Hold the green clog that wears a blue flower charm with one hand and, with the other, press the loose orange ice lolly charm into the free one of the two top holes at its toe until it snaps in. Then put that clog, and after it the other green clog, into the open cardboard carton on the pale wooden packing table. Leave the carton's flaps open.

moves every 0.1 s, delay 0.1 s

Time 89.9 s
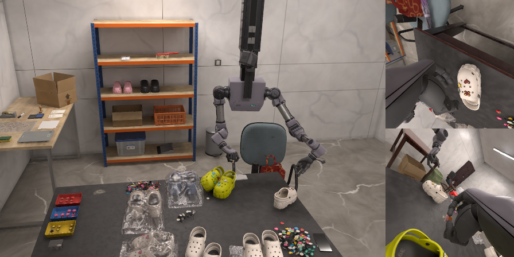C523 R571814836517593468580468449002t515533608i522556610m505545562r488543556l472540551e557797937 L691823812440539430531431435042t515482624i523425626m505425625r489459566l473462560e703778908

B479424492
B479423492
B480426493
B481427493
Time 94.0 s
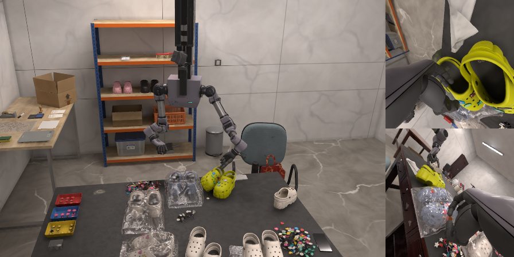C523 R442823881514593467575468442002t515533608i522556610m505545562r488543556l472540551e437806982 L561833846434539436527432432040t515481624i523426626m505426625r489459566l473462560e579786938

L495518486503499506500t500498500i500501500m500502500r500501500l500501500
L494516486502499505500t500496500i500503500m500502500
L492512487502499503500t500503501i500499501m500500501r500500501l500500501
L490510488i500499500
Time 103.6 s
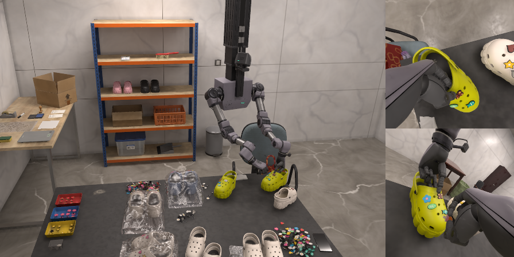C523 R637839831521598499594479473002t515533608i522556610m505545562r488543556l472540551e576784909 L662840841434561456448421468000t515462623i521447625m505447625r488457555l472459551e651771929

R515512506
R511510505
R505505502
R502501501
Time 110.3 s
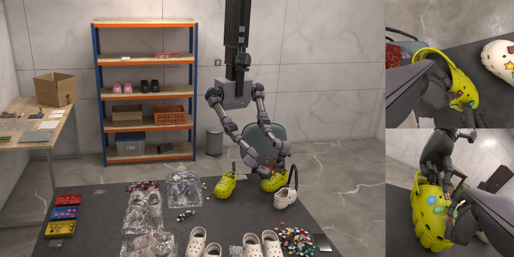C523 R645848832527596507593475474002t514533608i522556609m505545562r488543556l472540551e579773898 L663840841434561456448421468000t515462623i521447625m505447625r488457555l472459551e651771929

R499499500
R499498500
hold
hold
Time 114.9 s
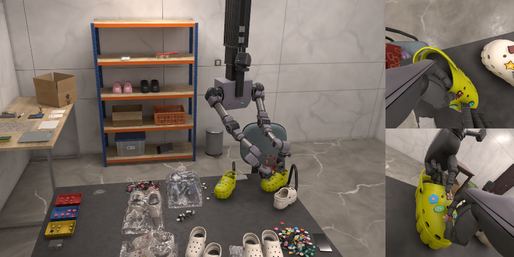C523 R645848832520598507596482479003t515533609i522556609m505545562r488543556l472540551e581770897 L663840841434561456448421468000t515463623i521448625m505448625r488457555l472459551e651771929

R499501501501502497500t501505497i500497499
Rt500500501i500499500
Rt500499500i500500499
Ri500500499
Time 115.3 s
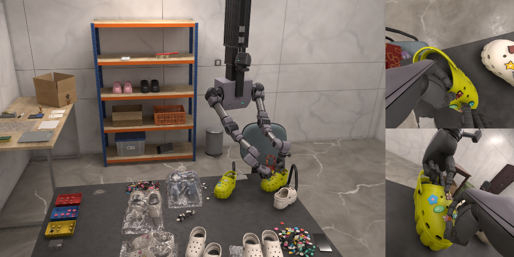C523 R645848832522597507595480477004t515532609i522557610m505545562r488543556l472540551e580771898 L663840841434561456448421468000t515463623i521448625m505448625r488457555l472459551e651771929

Rt500498500i500501499
Rt500498500i500501500
Rt500495500i500505500m500500501
Rt500494500i501509500m500499505r500498504l500499504
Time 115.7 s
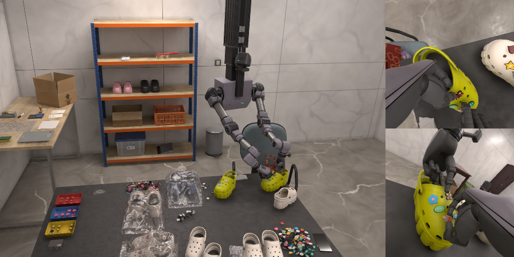C523 R645848832522597507595480477007t515530608i522559609m505545562r488543556l472540551e580771898 L663840841434561456448421468000t515463623i521448625m505448625r488457555l472459551e651771929

Rt501497500i501507500m500498507r500499505l501498505
Rm500498507r500499505l500498506
Rm500500506r500499505l500499504
Rm500501504r500499505l500500503
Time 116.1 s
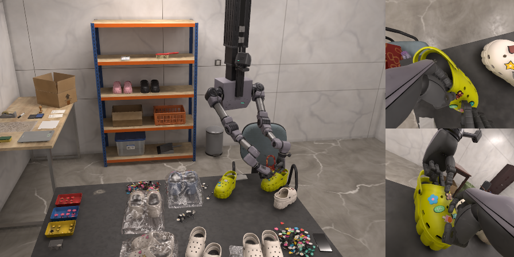C523 R645848832522597507595480477013t516527608i523566609m505543571r488541562l473538557e580771898 L663840841434561456448421468000t515463623i521448625m505448625r488457555l472459551e651771929

R499497499m500501503r500499504l500500502
R497492499500501500500
R494487498502505498500
R492484498504511495500
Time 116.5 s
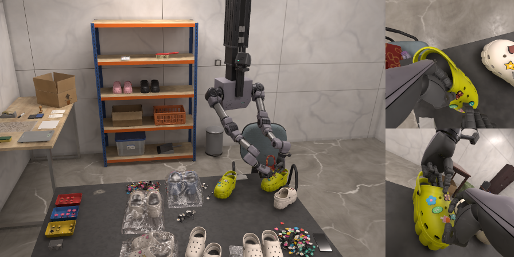C523 R644845832523597507594479474013t516527608i523566609m505544574r489540566l473538559e579776901 L663840841434561456448421468000t515463623i521448625m505448625r488457555l472459551e651771929

R492485497504513494500
R493488498504511495500
R495492499503508497500
hold
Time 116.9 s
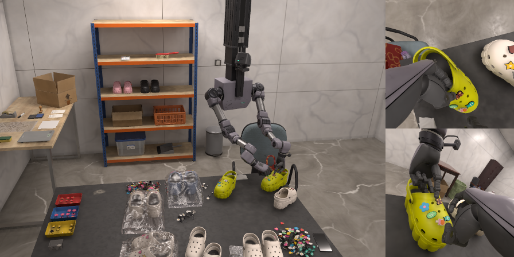C523 R642839831531595508588475460013t516527608i523566609m505544574r489540566l473538559e576783907 L663840841434561456448421468000t515463623i521448625m505448625r488457555l472459551e651771929

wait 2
R500500500
Rt503502501i500503502m500500501
Rt524514503i501517509m500499515r500499507l500500501
Rt542533496i505551505m500529546r500508534l501499514
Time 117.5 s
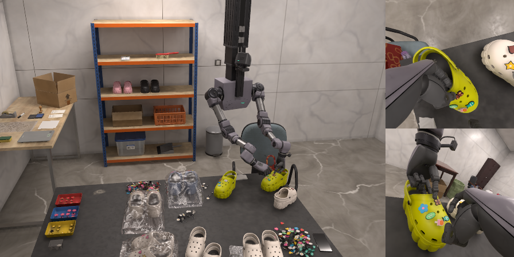C523 R641839831531595508587475458013t518528609i523569611m505543575r489540566l473538559e575784908 L663840841434561456448421468000t515463623i521448625m505448625r488457555l472459551e651771929

R500500500500500499500t543550481i506560493m500581544r497549553l496522540
Rt521557468i506552479m500601512r492593530l487566537
R499500500500500500500t497545470i503527482m500574484r491593494l483581509
Rt489525482l488556487
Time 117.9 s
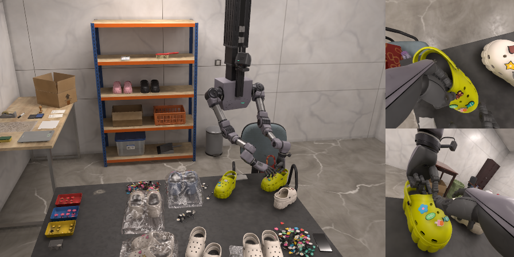C523 R641839831532594508587474458034t569586587i529636604m505633619r483611619l465581606e575784908 L663840841434561456448421468000t515463623i521448625m505448625r488457555l472459551e651771929

Rt494507496i500500501m500506495r498515489
Rt498493506i497477519m500478513r501495504l499503498
Rt493479512i494445530m500431515r505452521l503485510
Rt482466510i492424522m500405481r508411500l512442510
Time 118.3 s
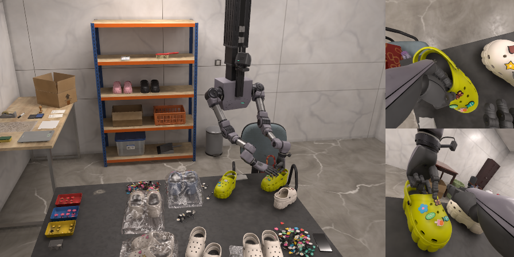C523 R641839831532594508587474458019t559596581i528627612m505632618r481636606l457617591e575784908 L663840841434561456448421468000t515463623i521448625m505448625r488457555l472459551e651771929

Rt470457501i493431506m500427454r507413461l516424478
Rt472465494m500468456r503451451l511445460
Rt481478493l504480466
Rt490491495i500497499m500499494
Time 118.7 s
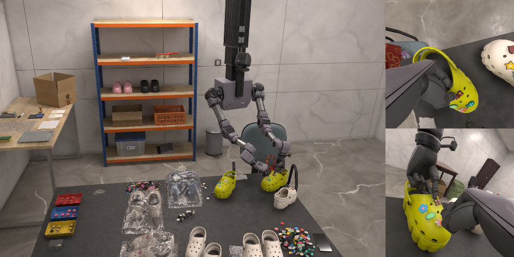C523 R641839831532594508587474458000t532554587i521550625m505544581r489541579l473540575e575784908 L663840841434561456448421468000t515463623i521448625m505448625r488457555l472459551e651771929

Rt492497496m500500497r500500494l500499495
R501503501t493497496i501508503l500500496
R503507503t493497497
R505509504t495499497i500502501
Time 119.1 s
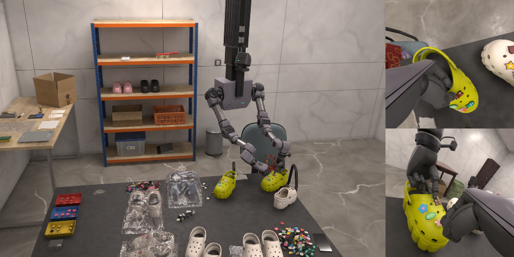C523 R642840831532594508587474458000t526543584i520546624m505544574r489540567l473537560e575784908 L663840841434561456448421468000t515463623i521448625m505448625r488457555l472459551e651771929

R504508503t499500498i500502501
R503508502t499501498
R502507502t498501498i500501500
R502506503t498501499
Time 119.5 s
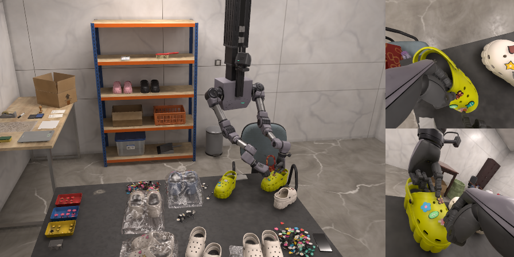C523 R643843832532594508587474458000t523543581i520547625m505544574r489540567l473538560e576783908 L663840841434561456448421468000t515463623i521448625m505448625r488457555l472459551e651771929

R501506503
R501508505
R500509506i500502501
R500510507
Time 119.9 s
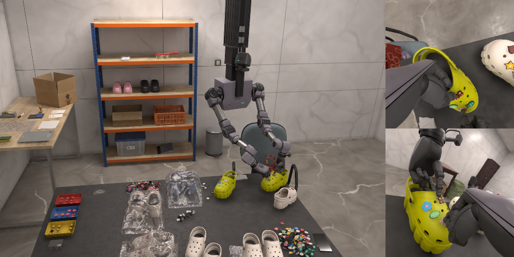C523 R644844832532594507587473458000t521543580i520545624m505544574r489540567l473538560e576783908 L663840841434561456448421468000t515463623i521448625m505448625r488457555l472459551e651771929

R500512508
Ri500503501
Ri500504502 Lt502479492m500512493
hold
Ri500505502
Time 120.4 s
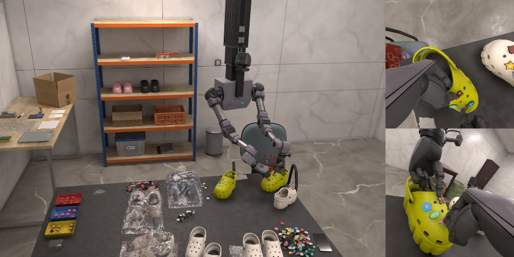C523 R644844832533594507587473458000t521544580i520544623m505544574r489540567l473538560e577783908 L663840841434561456448421468000t515463623i521448625m505448625r488457555l472459551e651771929

Ri500504501
hold
Ri500504502
R498513509i500506503
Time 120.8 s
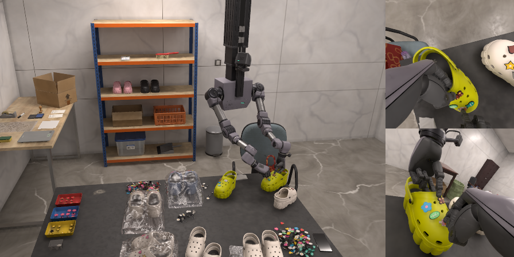C523 R644844832533594507587473458000t521544580i520545623m505544574r489540567l473538560e577783908 L663840841434561456448421468000t515463623i521448625m505448625r488457555l472459551e651771929

R498514510
R498516510i500505502
R499518511i501507502
R498520513
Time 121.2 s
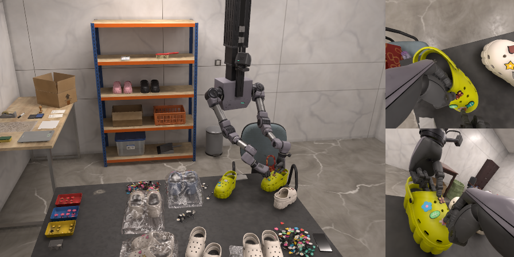C523 R644844832533594507587473458000t521544580i520545624m505544574r489540567l473538560e576784909 L663840841434561456448421468000t515463623i521448625m505448625r488457555l472459551e651771929

R497522514
R498523515i501506502
R498524515
R498525516
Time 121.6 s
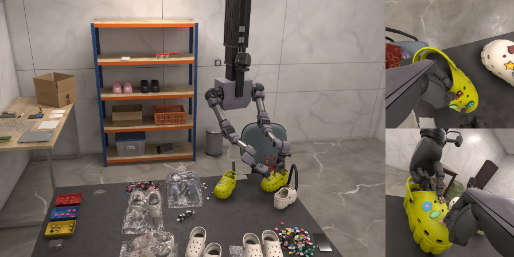C523 R644844832534594506586472458000t521544580i520545624m505544574r489540567l473538560e576785909 L663840841434561456448421468000t515463623i521448625m505448625r488457555l472459551e651771929

hold
Ri501507502
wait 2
R498521513
R498517511
R499512508i501507502
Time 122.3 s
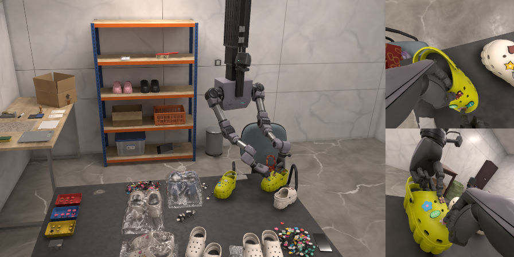C523 R644844832534594507586472458000t521544580i520546624m505544574r489540567l473538560e576785909 L663840841434561456448421468000t515463623i521448625m505448625r488457555l472459551e651771929

R500507504i501507502
R500502502i501508502
R499496499
R496487498i501508502
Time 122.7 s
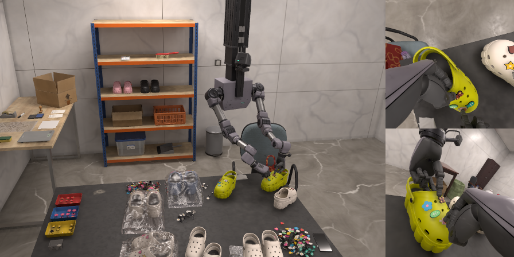C523 R643843832532594508587474458000t521544580i521549625m505544574r489540567l473538560e576784908 L663840841434561456448421468000t515463623i521448625m505448625r488457555l472459551e651771929

R493479497i500503501
R492480498i500499500
R494486499i500498499
R497493499i500498499
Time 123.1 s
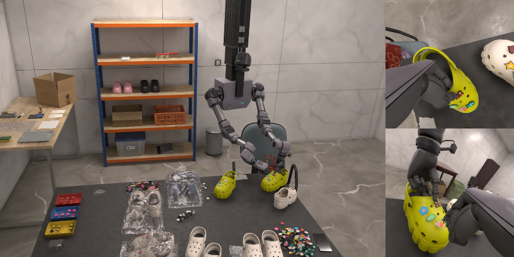C523 R641836831532594508587474458000t521544580i520548625m505544574r489540567l473538560e575785910 L663840841434561456448421468000t515463623i521448625m505448625r488457555l472459551e651771929

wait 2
R500500500
Ri500498500
Rt499500508i500507502
Rt498493527i503526505
Rt495470541i504546503
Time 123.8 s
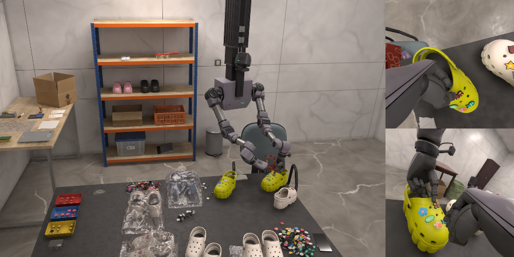C523 R641835831532594508587474458000t521544586i521551626m505544574r489540567l473538560e575785910 L662840841434561456448421468000t515463623i521448625m505448625r488457555l472459551e651771929

Rt495447533i504544499
Rt496453515i503531495
Rt499475501
Rt500490498
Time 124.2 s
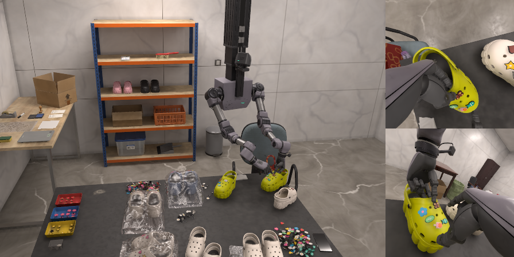C523 R641835831532594508587474458064t515493624i525600626m505544574r489540567l473538560e575785910 L662840841434561456448421468000t515463623i521448625m505448625r488457555l472459551e651771929

hold
hold
hold
Rt500502501i500501500
R500501500499499500500t500505502i500497500
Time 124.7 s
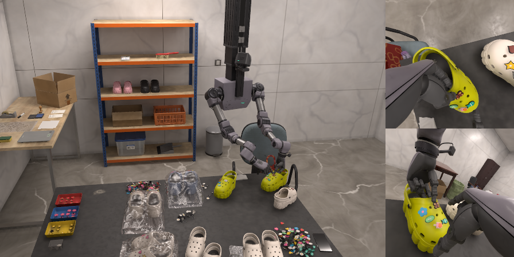C523 R641835831532594508587474458069t515488623i525601626m505544574r489540567l473538560e575785910 L662840841434561456448421468000t515463623i521448625m505448625r488457555l472459551e651771929

R500502501t500508501i500493500
R500503501498498500500t500510501i499491500
R500504501498498500500t499510500i499491497
R501503500498498500500t499510496i499490493
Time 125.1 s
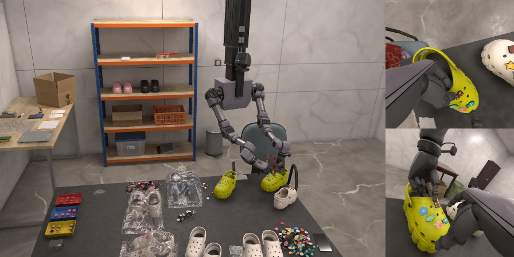C523 R641836831532595507588473461052t515500625i524590625m505544574r489540567l473538560e575785910 L662840841434561456448421468000t515463623i521448625m505448625r488457555l472459551e651771929

R501503500498498500500t500511491i499490489
R501503500498498500500t501510487i500491487
R500503501498498500500t500510488i499491491
R500503501498498500500t500509492i499491495
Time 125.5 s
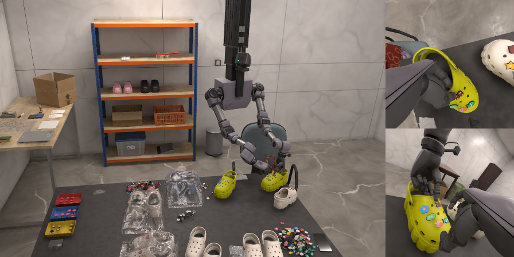C523 R641837831532595505589472464031t516514612i524576611m505544574r489540567l473538560e575785909 L662840841434561456448421468000t515463623i521448625m505448625r488457555l472459551e651771929

R500504501498498500500t500510497i499490499
R501504500498498500500i499495500
R501503500498498500500t500505500i499495500
R501503501498498500500
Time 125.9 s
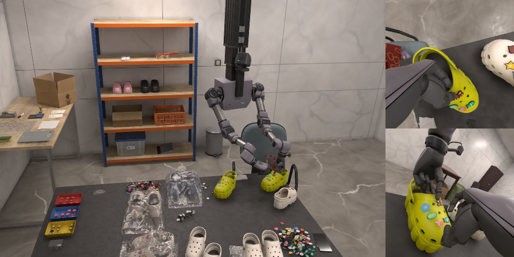C523 R642839831531595503590471468017t516524609i523567610m505544574r489540567l473538560e575784909 L662840841434561456448421468000t515463623i521448625m505448625r488457555l472459551e651771929

R500503501498498500500
R500504501498498499500t500501500
R500504501498498500500
R500504501498498500500t500502500
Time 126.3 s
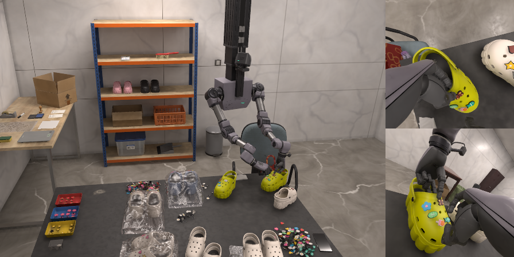C523 R642840832532595501591470471014t516526609i523565610m505544574r489540567l473538560e575784908 L662840841434561456448421468000t515463623i521448625m505448625r488457555l472459551e651771929

R501503501498498500500t500500499i500498499 Li499518490m500511493
R501503500498498500500t500503498i500496498m500500498r500500498l500500498
R501503500498498500500t500499500i500500501m500500501r500500499l500500499
R501503500498498500500t500501500i500502501m500500501l500500501
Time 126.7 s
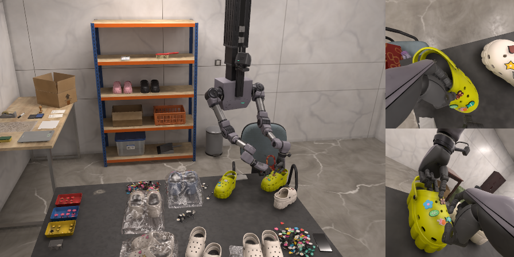C523 R643841832532595499592469475011t516527608i522563609m505544573r489540565l473538558e575784908 L662840841434561456448421468000t515463623i521448624m505448625r488457555l472459551e651771929

R500503501498498500500r500500501l500500501
R500503501498498500500t500501500
R500503501499498500500
R500503500499498500500
